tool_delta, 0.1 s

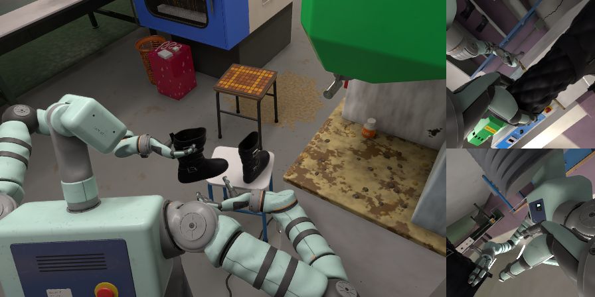R -99 726 572, -64 -5 76, -76 -5 -65, 80, tips 13 -7 104, 18 84 106, 3 86 105. L -183 719 756, 85 5 52, -53 0 85, 56, tips 13 -7 105, 18 -79 107, 4 -72 105. Camera 1509, -7 71 71, 100 10 0

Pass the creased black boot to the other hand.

R478509493488499500500t500500500i500502500m500501500 L478468472520500501485t500464491i499511501m499508499
